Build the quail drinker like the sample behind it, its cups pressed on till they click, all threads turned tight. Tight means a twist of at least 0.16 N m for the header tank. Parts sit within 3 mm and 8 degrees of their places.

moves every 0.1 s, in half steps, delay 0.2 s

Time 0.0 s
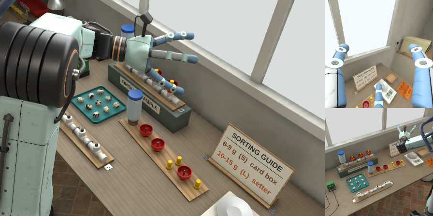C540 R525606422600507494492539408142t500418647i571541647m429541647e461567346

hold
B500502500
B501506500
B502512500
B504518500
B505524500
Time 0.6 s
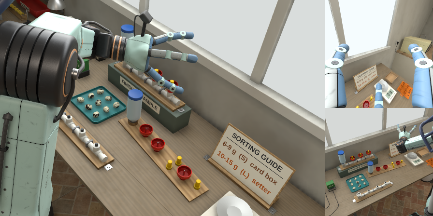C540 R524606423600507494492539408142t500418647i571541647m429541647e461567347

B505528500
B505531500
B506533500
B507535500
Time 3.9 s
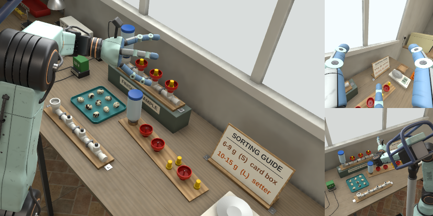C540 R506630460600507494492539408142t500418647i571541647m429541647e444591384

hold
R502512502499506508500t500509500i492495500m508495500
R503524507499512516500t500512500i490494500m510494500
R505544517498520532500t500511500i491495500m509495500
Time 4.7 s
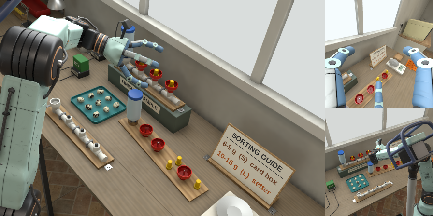C540 R507640463593530479469533411120t500432647i559534647m441534647e444594393

R482592566524524580500t500507500i490494500m510494500
R481584574531518577500t500508500i490494500m510494500
R479578582538516574500t500508500i496498500m504498500
R482562580539512564500t500508500i496498500m504498500
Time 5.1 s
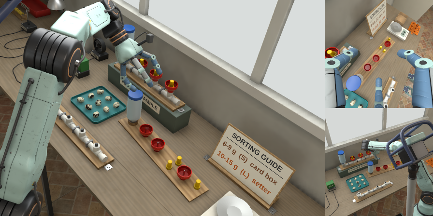C540 R503663475555577468436515425097t500439647i547527647m453527647e451604410

R485544571538508551500t500508500i496498500m504498500
R491526549530504536500t500508500
R495514530520502522500t500510498i482490496m518490496
R498506514510502510500t500503500i499500500m501500500
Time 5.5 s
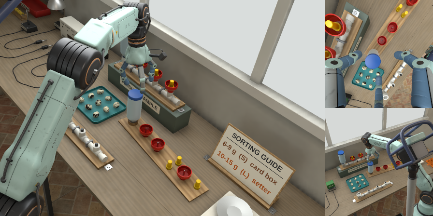C540 R498677493510599490426501433081t500449647i541524647m459524647e460614418

R499502504
Ri508504501m492504501
hold
hold
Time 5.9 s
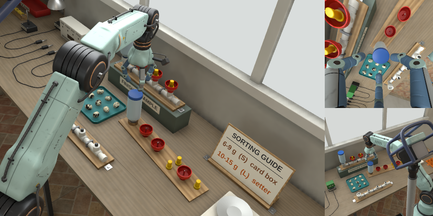C540 R497679497500600500425500434068t500456646i535521646m465521646e462615418

hold
R496516497
R493534495
R489546496
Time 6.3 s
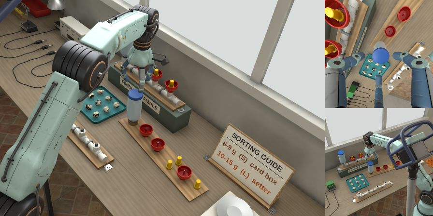C540 R497680497500600500425500434074t500455647i539522646m461522646e462615418

R489554496
R492552497
R498544498t500505500i496498500m504498500
R500530498
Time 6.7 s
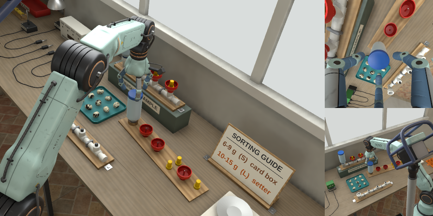C540 R495690496500600500425500434074t500455647i539522646m461522646e462614417

R500516500t500505500i496498500m504498500
R500508500t500505500i496498500m504498500
Rt500505500i496498500m504498500
R500500500t500505500i496498500m504498500
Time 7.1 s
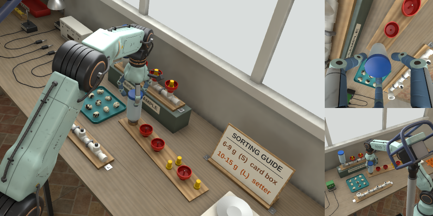C540 R495696496500600500425500434065t500460647i535520646m465520646e462615418

Rt500506500i496498500m504498500
Rt500506500i496498500m504498500
Rt500506500i496497500m504498500
R500496500t500501500i500499500m500499500
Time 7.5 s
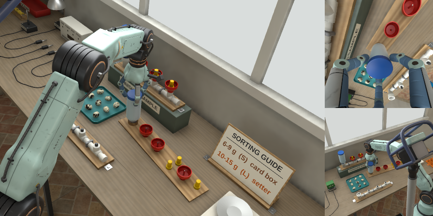C540 R495696496500600500425500434054t500467647i531518647m469518646e462615418

R500480500t500505498i494496498m506496498
R496458499t500510496i488492496m512493496
R484430501500498500500t500514495i483490494m516491494
R465410502
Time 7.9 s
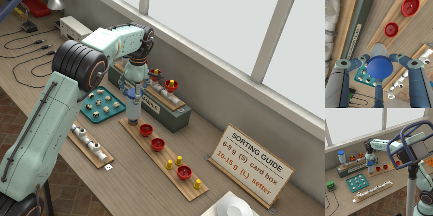C540 R495693496500600500425500434052t500468647i530518647m470517646e462614417

R437410503500496500500t500512496
R410420504500490500500
R393442505500484500500
R385462506500478500500
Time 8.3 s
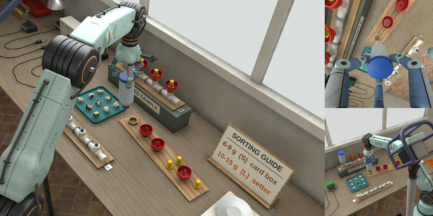C540 R484675497500600500427500432050t500469646i530518646m471517646e457610414

R377480505500470502500
R375494504500466502500
R375500506500466502500
R375504506500466502500
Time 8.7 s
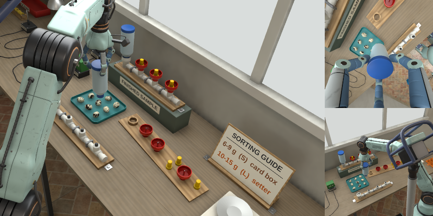C540 R459667498500600500441501419050t500469646i530518646m471517646e448605412

R375508506500470502500
R377510505500476500500
R386514504500482500500
R402516505500486502500
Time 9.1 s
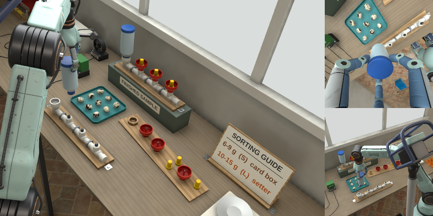C540 R431668500500600500462500408050t500469646i530518646m471517646e439604412

R430512504500492502500
R457508502500496502500
R480504500
hold
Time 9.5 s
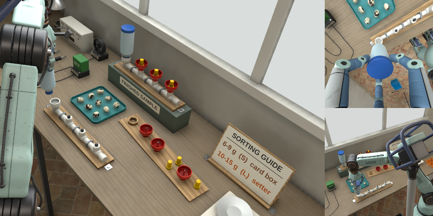C540 R412671501501600500470500405050t500469646i530518646m471517646e431605416

hold
hold
hold
R514512502
R526524503
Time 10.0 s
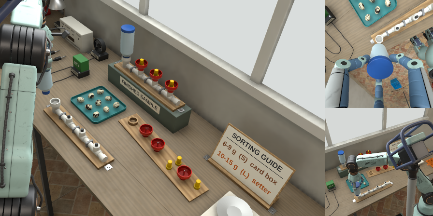C540 R411672501500600500471500404050t500469646i530518646m471517646e430605416

R532530504
R532532504
R522532502
R508528501
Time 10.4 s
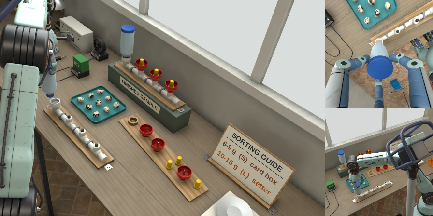C540 R415676501500600500471500404050t500469646i530518646m471517646e432606416

R502522502
R502514502
R500508502
Ri486492495m515495496
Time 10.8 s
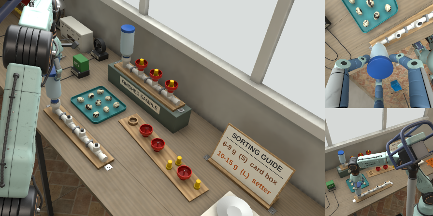C540 R418682502500600500471500404050t500469646i530518646m471517646e433606417

hold
hold
R500504498500544500500
R500504498500588500500
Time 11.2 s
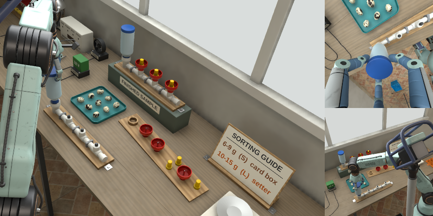C540 R418683502500600500471500404050t500468647i529517646m471516646e433607417

R500504498500604500500
R500504498500606500500
R500504498500608500500
R500504498500606500500
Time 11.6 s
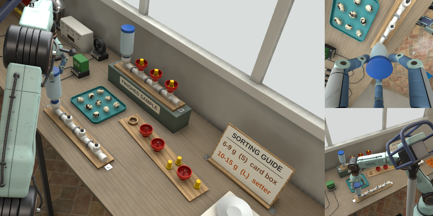C540 R418683502500600500421500439050t500468647i530517646m471516646e433607417

R498504498500606500500
R498504498500606502500
R498504498500606502500m514493496
R498504500498608500500
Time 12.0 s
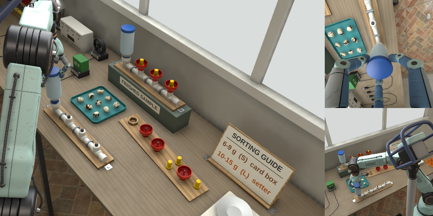C540 R418683502500600501401500513050t500468647i530517646m471517646e433606417

R498504500498606500500
R498504500500606500500
R498504500500606500500
R498504500500606502500
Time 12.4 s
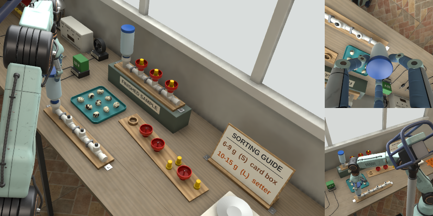C540 R418683502500600500440500580050t500468646i530517646m471516646e433607417

R498504502500606502500
R500504502500606500500
R500504502500606500500
R500504502500606502500
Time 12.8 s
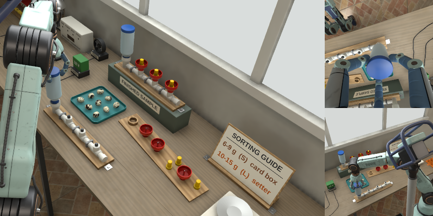C540 R418683502500600500515500599050t500468646i530517646m472516646e433606417

R500504502500606502500
R500504502500606500500
R500504502500606500500
R502504502500608502500
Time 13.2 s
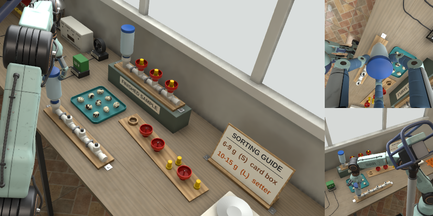C540 R418683502500600500581500559050t500468647i530517646m472516646e433606417

R502504502500606502500
R502504500500606500500
R502504500500606500500
R502504500500606500500
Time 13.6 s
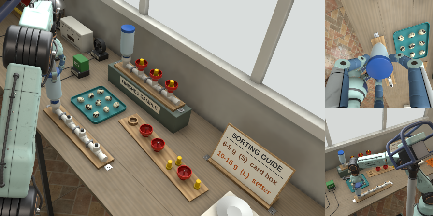C540 R418683502500600500599500483050t500468647i530517646m472516646e433607417

R502504500500606500500
R502504500500600500500
R502504500500562500500
hold
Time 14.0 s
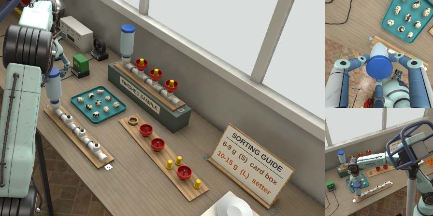C540 R418684502500600500558500418050t500468647i530516646m472516646e433607417

R502504498500504500500i484493495m513492496
hold
Rt500510497i488494497m510494497
R502502498500502500500t500504499i496498499m504499499
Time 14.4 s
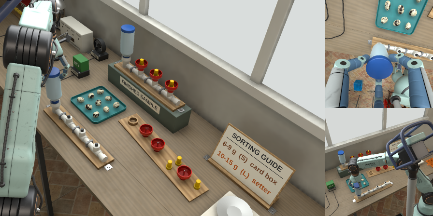C540 R418684502500600500542500409050t500468647i530517646m471516646e433607418

Rt500499500i501500500m500501500
Rt500497500i503502500m498502500
R502500500500492500500t500496500i505503500m496503500
R502500500500454500500t500491499i508505500m493505500
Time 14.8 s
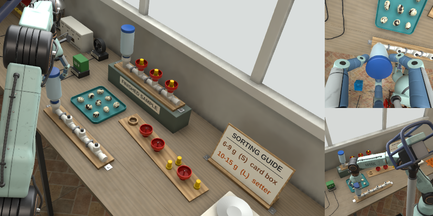C540 R418684502500600500542500409053t500466647i531517646m470516646e433607417

R500500500500414500500i504503500
R498500500500398500500t500496500
R498500500500394500500
R500500500500394500500
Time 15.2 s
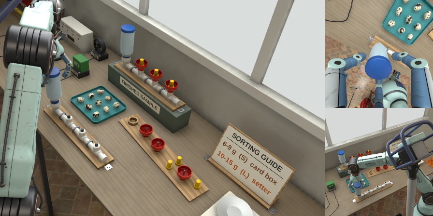C540 R418684502500600500576500435068t500457646i537521646m464521646e433607417

R500500500500394500500
R500500500500394500500
R500500500500394500500
R500500500500394500500
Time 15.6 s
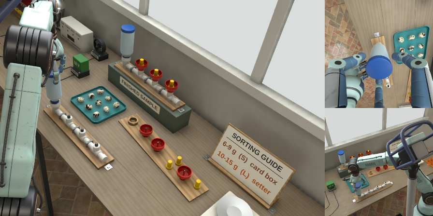C540 R418684502500600500599500510069t500458647i537521646m463521646e433607417

R500500500500394500500m500500501
R500500500500394500500
R500500500500394500500
R502500500500394500500
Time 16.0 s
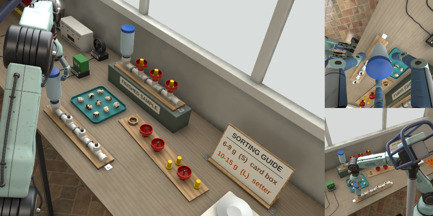C540 R418684502500600500562500578069t500458647i537521646m463521646e433607417

R502500500500394500500
R500500500500392500500
R498500500500394500500
R500500500500394498500
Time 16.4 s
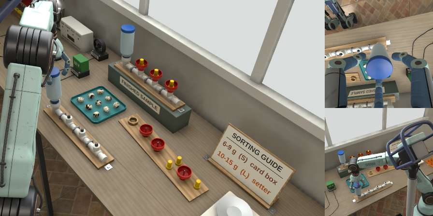C540 R418684502500600500487500599069t500458647i537521646m463521647e433607417

R500500500500394498500
R500500500500392500500
R500500500500392500500
R500500500500394500500
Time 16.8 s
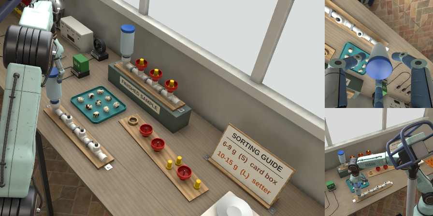C540 R418684502500600500419500559069t500458647i537521646m463521647e433607417

R500500500500396500500
R500500500500396500500
R500500500500394500500
R500500500500394498500
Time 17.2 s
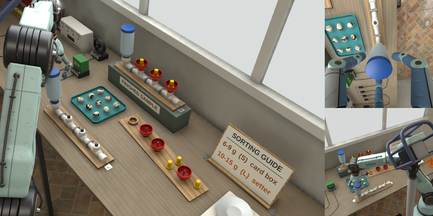C540 R418684502500600500402500482069t500458647i537521646m463521647e433607417

R500500500500394498500
R500500500500394500500
R500500500500398500500t500505500i496498501m505497500
R500500500500422500500
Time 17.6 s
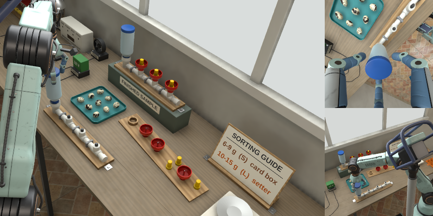C540 R418684502500600500445500417069t500458647i537521646m463521647e433607417

R500500500500450500500t500505500m505497500
R500500500500474500500t500505500i495497500m505497500
Rt500505500i495497500m505497500
Rt500505500i495497500m505497500
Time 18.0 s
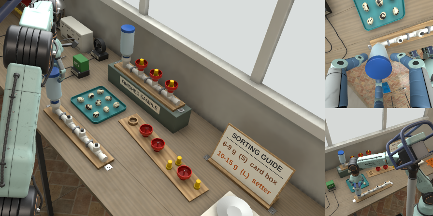C540 R418684502500600500493500400059t500463647i533519647m468518647e433607417

Rt500500499i495497500m501500500
Rt500504499i496497499m505497499
Rt500509497i490494496m511494496
R500500500500508500500t500514497i485491494m517490494
R500500500500546500500t500514496i484491494m517490493
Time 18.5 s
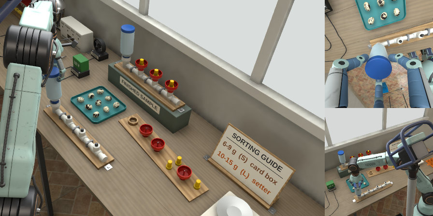C540 R418684502500600500494500400052t500465647i529517647m470517647e433607417

R500500500500586500500t500513496
R500500500500604500500
R500500500500608500500
R500500500500610500500m515489494
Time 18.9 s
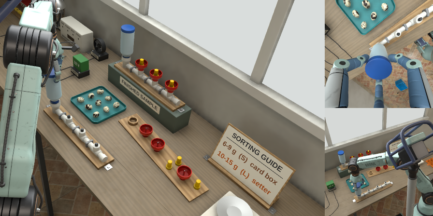C540 R418684502500600500453500412050t500467646i529516647m472517647e433607417

R500500500500610500500
R500500500500610502500
R502500500500610502500
R502500500500610500500
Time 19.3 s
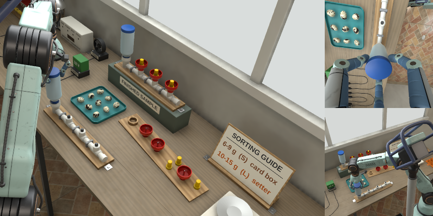C540 R418684502500600500403500475050t500467646i528516647m472517647e433607417

R500500500500608500500
R500500500500610500500
R502500500500610500500
R500500500500608500500
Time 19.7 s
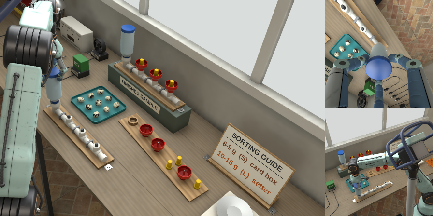C540 R418684502500600500416500555050t500467646i528517647m472517647e433607417

R500500498500610500500
R502500498502610500500
R502500500502610500500
R500500500500610502500
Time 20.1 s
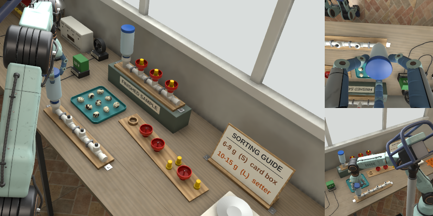C540 R418684502500600500483500599050t500467646i528517647m472517647e433607418

R500500498500610502500
R500500498500608500500
R500500498500610500500
R500500500500610500500
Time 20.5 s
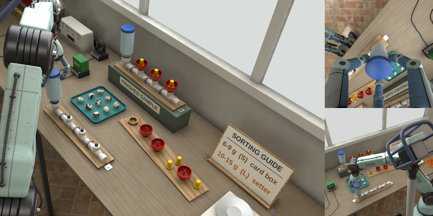C540 R418684502500600500561500579050t500467646i529517647m472517647e433607417

R500500500500610500500
R500500498500608500500i484492494m514488494
R500500498500610500500
R500500500500610500500
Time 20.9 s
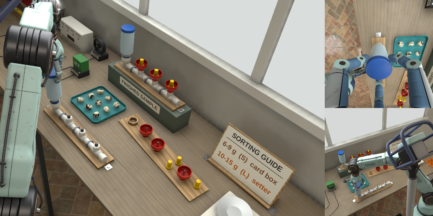C540 R418684502500600500600500508050t500467646i529516647m472517647e433607418

R500500500500608500500
R500500498500608500500
R500500500500602500500
R500500500500564500500
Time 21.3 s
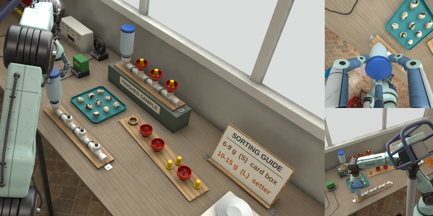C540 R418685502500600500574500433050t500467646i528517647m471516647e433607418

R500498500500524500500
hold
hold
hold
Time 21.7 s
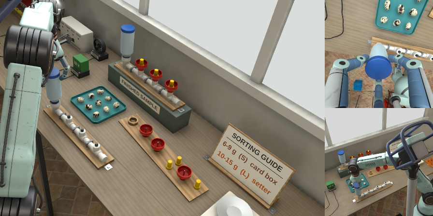C540 R418685502500600500542500409050t500467646i528517647m471516647e433607418

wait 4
Rt500506498i492495497m508494497
R500498500500502500500t500499500i499500500m501500500
Rt500498500i502501500m498501500
R498500500500492500500t500496500i504502500m497502500
R498500500500454500500t500492500i508504500m492504500
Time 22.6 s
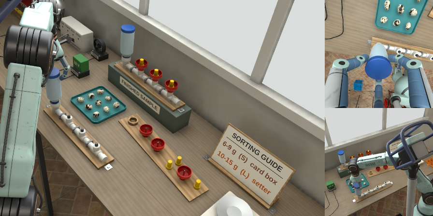C540 R418685502500600500542500409053t500465646i529517647m470517647e433607418

R500500500500418500500m493504500
R502500500500400500500t500496500m496503500
R500500498500396500500
R500500498500396500500
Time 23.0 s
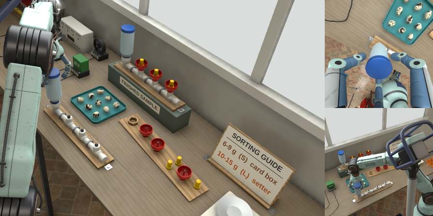C540 R418684502500600500575500434068t500458646i536521647m463521647e433607418

R500500500500398500500
R500500500500396500500
R500500500500398500500
R500500500500398500500
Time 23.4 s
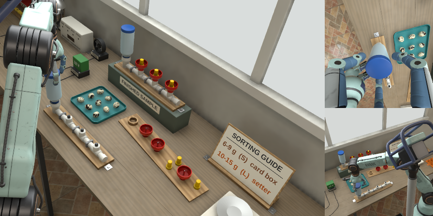C540 R418684502500600500600500507069t500457646i537521647m463521647e433607418

R500500500500396500500
R500500500500396500500
R500500500500398500500
R500500500500396500500
